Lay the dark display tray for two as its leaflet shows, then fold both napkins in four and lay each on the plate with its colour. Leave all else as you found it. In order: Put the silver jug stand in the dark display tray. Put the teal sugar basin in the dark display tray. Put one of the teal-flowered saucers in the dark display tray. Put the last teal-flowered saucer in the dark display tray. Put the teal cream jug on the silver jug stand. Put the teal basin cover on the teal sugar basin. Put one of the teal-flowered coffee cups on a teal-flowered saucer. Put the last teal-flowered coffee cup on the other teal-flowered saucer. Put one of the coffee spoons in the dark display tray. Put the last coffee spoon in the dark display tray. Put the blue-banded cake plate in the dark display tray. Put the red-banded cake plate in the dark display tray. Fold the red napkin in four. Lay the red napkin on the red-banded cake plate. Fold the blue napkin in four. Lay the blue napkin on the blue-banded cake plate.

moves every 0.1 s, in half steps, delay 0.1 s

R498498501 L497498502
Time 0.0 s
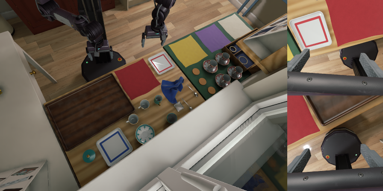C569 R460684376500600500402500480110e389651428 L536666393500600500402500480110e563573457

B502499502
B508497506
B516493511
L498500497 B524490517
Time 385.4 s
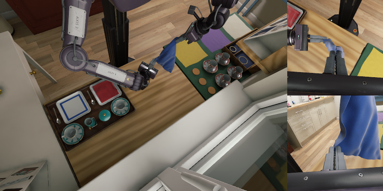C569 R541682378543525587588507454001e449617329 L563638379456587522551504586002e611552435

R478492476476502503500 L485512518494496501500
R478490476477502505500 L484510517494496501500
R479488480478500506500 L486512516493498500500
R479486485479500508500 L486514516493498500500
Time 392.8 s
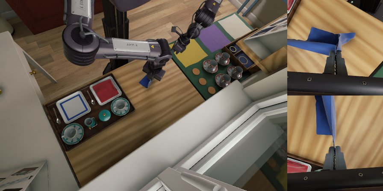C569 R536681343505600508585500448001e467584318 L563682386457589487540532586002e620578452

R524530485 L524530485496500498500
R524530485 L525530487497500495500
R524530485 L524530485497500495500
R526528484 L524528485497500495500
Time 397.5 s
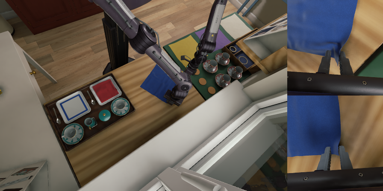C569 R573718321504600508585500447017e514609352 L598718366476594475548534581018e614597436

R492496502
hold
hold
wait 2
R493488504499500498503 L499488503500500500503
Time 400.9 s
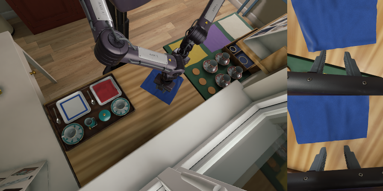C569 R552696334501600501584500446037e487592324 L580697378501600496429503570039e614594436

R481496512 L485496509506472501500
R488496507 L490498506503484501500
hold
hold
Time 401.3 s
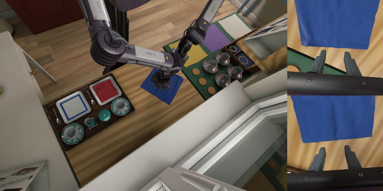C569 R548696336500600500584500446040e484591323 L577696379500600500416500555039e613595435

hold
hold
hold
R501508502 L501508502
R503518501 L501518502
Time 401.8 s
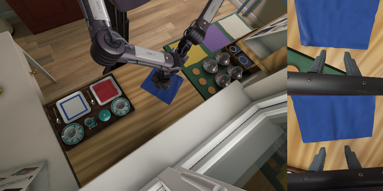C569 R549696336500600500584500446040e484591323 L577696379500600500416500555039e613595435

R504530502 L501530502
R507538503 L503538501500498500500
R506544501500498500500 L503542501
R506542501 L504540502
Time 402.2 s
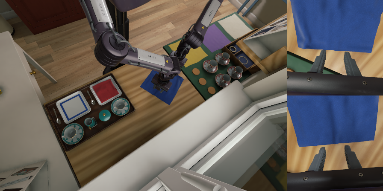C569 R550703336500600500584500446040e487595324 L578704379500600500416500554039e612599434

R504540502 L501540502
R501538502 L500538500
R501536502 L499536503
R498534501 L501532502e491512489
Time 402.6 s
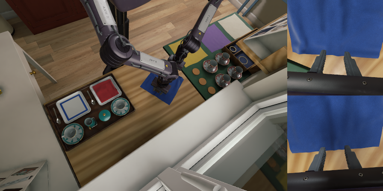C569 R551713336500600501584500446040e490600327 L578713379500600500416500554039e610603434

R498530501 L498530501
R498524501 L497524499
R498516501 L498518501
R498512501 L499512503
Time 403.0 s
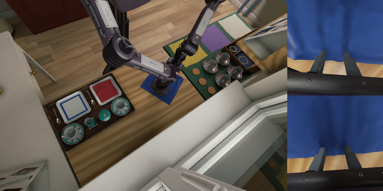C569 R551719336500600501584500446040e492604330 L578719379500600500416500554039e608606432

R499510503 L499510503
R498508501 L498508501
R497504499 L498504501
R498502501500500500497
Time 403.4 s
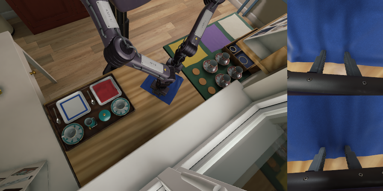C569 R551721336500600500584500446040e492606331 L579721379500600500416500554039e608608432

L498502501
hold
R498502501500500500509
hold
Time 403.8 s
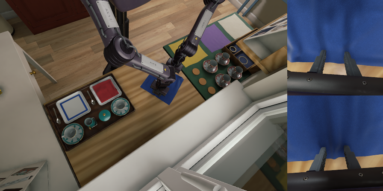C569 R551721336500600500584500446038e493606331 L579721379500600500416500554039e607608432

hold
R497502502500500500494 L498502501500500500496
hold
hold
hold
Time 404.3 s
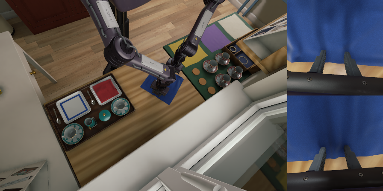C569 R551721336500600500584500447039e493606331 L579721379500600500416500554039e607608432

hold
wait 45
R496502500500500500496 L498502501500498500495
hold
hold
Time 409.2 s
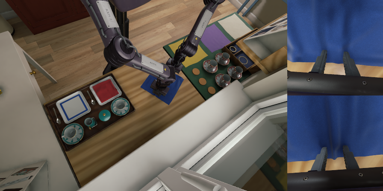C569 R551721336500600500585500447033e493606331 L579721379500600500416500554035e607608432

hold
R498502501
hold
hold
hold
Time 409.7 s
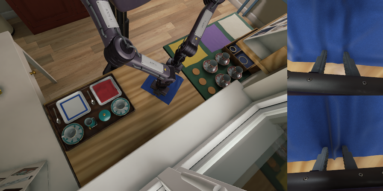C569 R551721336500600500585500447029e493606331 L579721379500600500415500553035e607608432

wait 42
R497502502500500500496 L498502501500500500496
hold
R498502501500500500496
Re507496503
hold
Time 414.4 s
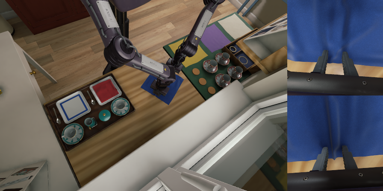C569 R551721336500600500585500447029e493606331 L578721379500600500415500553028e607608432

R497502502500500500497
hold
hold
R497502502500500500496
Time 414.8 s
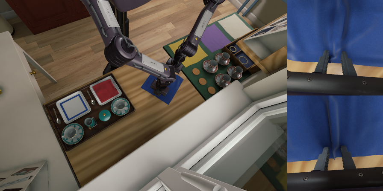C569 R551721336500600500584500446025e493605331 L578721379500600500415500553026e607608432

hold
R498502501500500500503
hold
hold
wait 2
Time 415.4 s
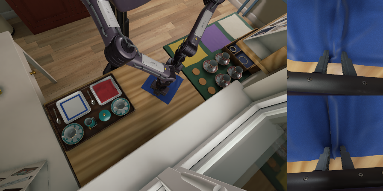C569 R551721336500600500584500446023e493605331 L578721379500600500415500553026e607608432

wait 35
R497502502502500499496 L499502503500500500495
hold
hold
hold
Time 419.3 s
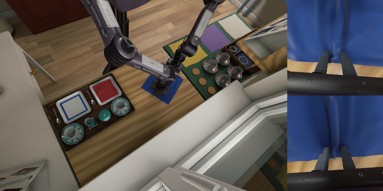C569 R551721336500600500584500446024e493605331 L578721379500600500415500553026e607608432

hold
hold
R498502501500500500496 L499502503500500500496
hold
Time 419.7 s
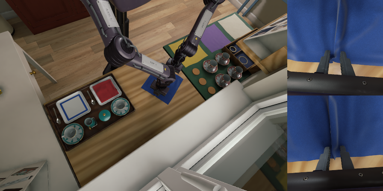C569 R551721336500600500584500446021e493605331 L578721379500600500416500553021e607608432

L498502501500500500497
hold
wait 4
L499502503500500500503
hold
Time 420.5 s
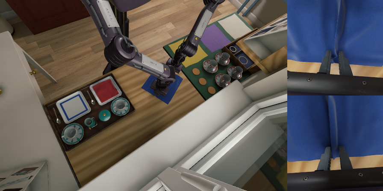C569 R551721336500600500584500446017e493605331 L578721379500600500416500554015e607608432

hold
hold
L498502501500500500497
hold
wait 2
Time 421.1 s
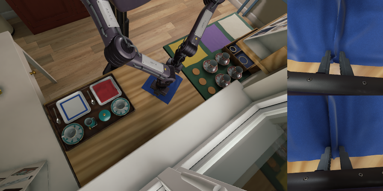C569 R551721336500600500584500446017e493605331 L578721379500600500416500554016e607608432

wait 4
L499502503500500500503
hold
hold
hold
L499502503500500500503
L501502502500500500497
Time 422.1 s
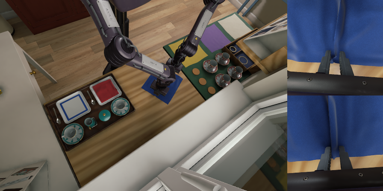C569 R551721336500600500584500446017e493605331 L578721379500600500416500554018e608608432

hold
hold
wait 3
L498502501499500498503
hold
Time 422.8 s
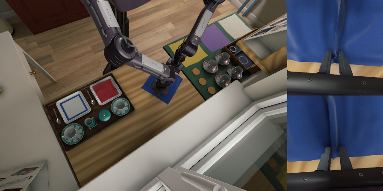C569 R551721336500600500584500446017e493605331 L578721379500600500416500554015e608608432

L499502503500500500500
hold
L498502501500500500503
L498502501500500500497
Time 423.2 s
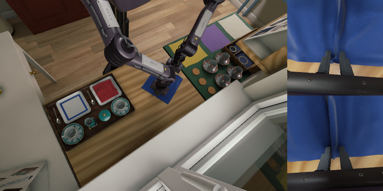C569 R551721336500600500584500446017e493605331 L578721379500600500416500554018e608608432

hold
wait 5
L499502503500500500503
hold
hold
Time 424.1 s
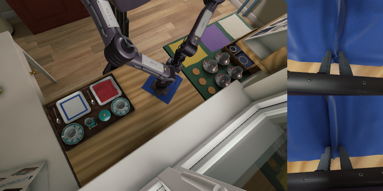C569 R551721336500600500584500446017e493605331 L578721379500600500416500554015e608608432

hold
L498502501500500500497
hold
hold
R497502502500500500496 L499502503500500500497
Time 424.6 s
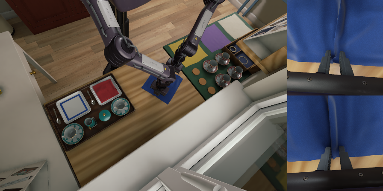C569 R551721336500600500584500446017e493605331 L578721379500600500416500554015e608608432

hold
R498502501500500500496
hold
hold
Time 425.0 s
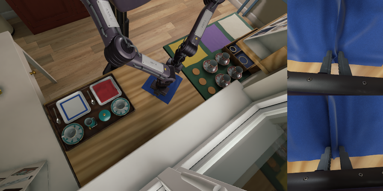C569 R551721336500600500584500446017e493605331 L578721379500600500416500554013e608608432

R497502502500500500497
hold
hold
R497502502500500500497 L499502503500500500497
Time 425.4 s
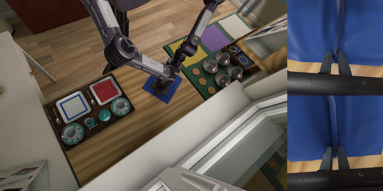C569 R551721336500600500584500446010e493605331 L578721379500600500416500554013e608608432

L499502503500500500497
R498502501500500500503 L499502503500500500497
L499502503502500499497
L499502503502500499497
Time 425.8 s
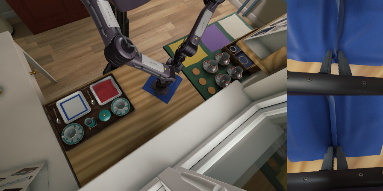C569 R551721336500600500584500446006e493605331 L578721379500600500416500554012e608608432

L498502501500500500497
hold
R498502504 L499502503500500500504
R498502504502500499497 L499502503500500500497
hold
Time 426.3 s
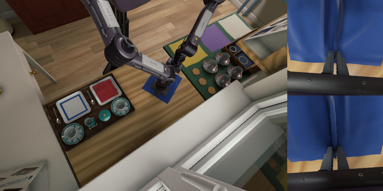C569 R551721336500600500584500446008e493605331 L578721379500600500416500554005e607608432

hold
R497502502500500500506 L499502503500500500509
R497502502
hold
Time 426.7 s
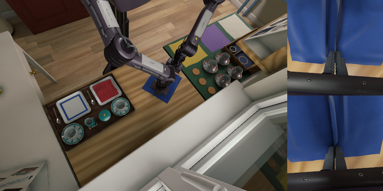C569 R551721336500600500584500446002e493605331 L578721379500600500416500554002e608608432

R497502502500500500495 L499502503500500500495
hold
hold
hold
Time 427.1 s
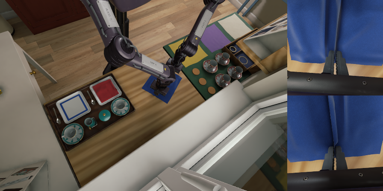C569 R551721336500600500584500446004e493605331 L578721379500600500416500554004e608608432

hold
hold
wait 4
R497494502 L499494503
R497486502 L499486503
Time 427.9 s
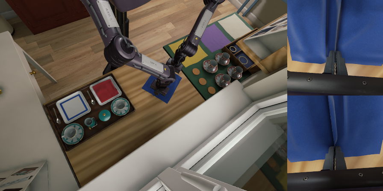C569 R551721336500600500584500446002e493605331 L578721379500600500416500554002e608608432

R498478501 L498480501
R498476501 L498476501
R498474501 L500472500
R500470500 L500470500
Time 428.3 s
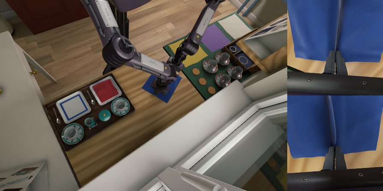C569 R551717336500600500584500446002e492603329 L579717379500600500416500554002e609606433

R502466499 L502466499
R502462499 L504462500e508476498
R503460498 L504462500
R503462498 L503462498
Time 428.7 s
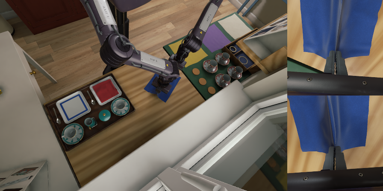C569 R552709335500600500584500446002e490599327 L580709378500600500416500554002e611602434

R507462496 L505462497
R506464494 L509464495
R509468492 L510468494
R512470493 L512470493
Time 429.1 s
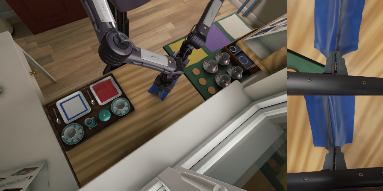C569 R554701334500600500584500446002e490595326 L581701377499600500416500554002e613598435

R515470493 L514470492
R515470491 L515472491
R514474489 L517474490
R517474490 L518474491
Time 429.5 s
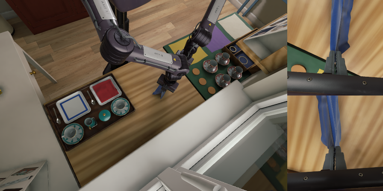C569 R557695332500600500584500446002e491592326 L585695375499600500416500554002e614595435

R517472490 L517472490
R517472490e519482507 L517472490
R514476492 L515476491
R512480493 L512480493
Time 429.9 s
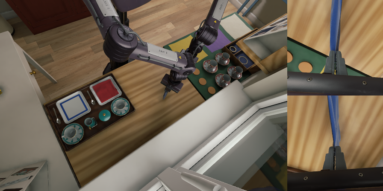C569 R562690329500600500584500446002e494589326 L589690372499600500416500554002e615592435

R505490497 L505490497
L500496500
hold
hold
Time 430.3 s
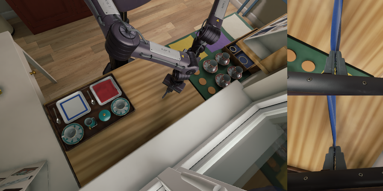C569 R563688329500600500584500446002e495587327 L590688372499600500416500554002e615590435

hold
hold
R496498500
hold
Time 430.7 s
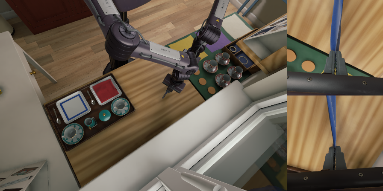C569 R563688328500600500584500446002e495587327 L590688372499600500416500554002e615590435

R497498499
hold
hold
hold
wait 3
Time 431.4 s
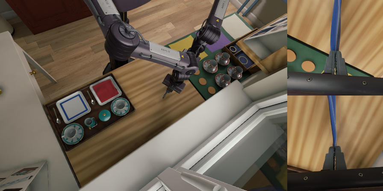C569 R563688328500600500584500446002e495587327 L590688372499600500416500554002e615590435

hold
R490504506499500498500 L491504508498500497500
R481510512498500497500 L484510512497500495500
R474516516497500495500 L476516515497500495500
R472518515496500493500 L473518517496500493500
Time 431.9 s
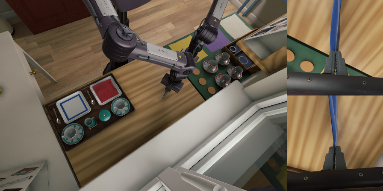C569 R561690330502600499584498447002e493588326 L588690373502600498416502553002e615591436

R471520518496500493500 L471520518496500493500
R473520517495500491500 L473520517496500493500e496508493
R473522517495500491500 L474520516495500491500
R473524517495500491500 L474522516495500491500
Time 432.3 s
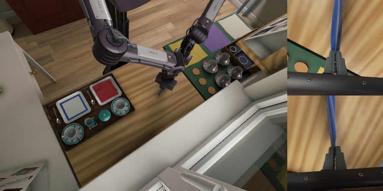C569 R555694333508600495584491447002e486590323 L582694376507600495416508553002e614594436

R474524516495500491500 L475524517495500491500
R474522516495500491500 L475524517495500491500
R474522516495500491500 L475522517495500491500
R474524516495500491500 L475522517495500491500
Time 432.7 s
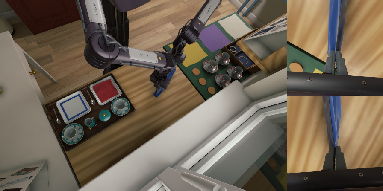C569 R550700337514599492583484447002e480593321 L577700380513599491417516553002e613597435

R474524516495500491500e483510499 L474524516495500491500
R474522516493500493500 L476524515495500491500
R476522515495500491500 L475524517495500491500
R474524516495500491500 L475522517495500491500
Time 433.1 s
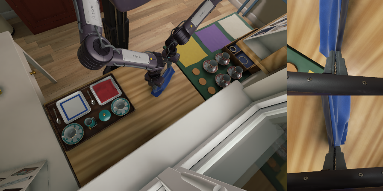C569 R544705340520597488582477448002e475596321 L572705383519597488418523552002e611602433

R474524516495500491500 L475522517495500491500
R476522515495500491500 L475522517495500491500
R475522517495500491500 L475524517495500491500
R474522516493500493500 L477524516495500491500
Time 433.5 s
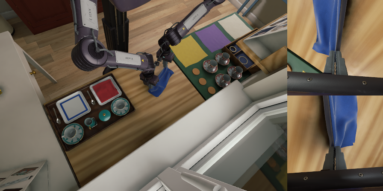C569 R539710343526595484580470449002e469599321 L567710386525595484419530551002e607607431

R476520515496500493500 L479520515495500491500e482520485
R481518514496500493500 L479516515496500493500e482516485
R482514513497500495500 L481512512497500495500
R483510510498500497500 L484510512498500497500
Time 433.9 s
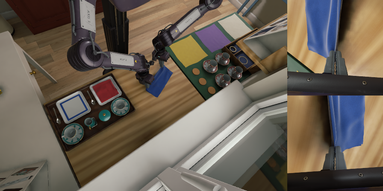C569 R535715346530593481579464450002e465602321 L562715389531593480421536550002e603612428

R485508509498500497500 L484508512
R486508511498500497500 L486508511498500497500
R484506512498500497500e482514504 L486508511
R484506512498500497500e477516505 L486506511498500497500
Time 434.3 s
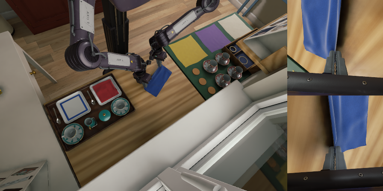C569 R531717348533592480578462450002e463603321 L559717391533592479422539549002e600615428

R485506509498500497500e480514505 L484506512
R486506508e484512505 L486506511498500497500
R491504505499500498500e490508504
L498500504
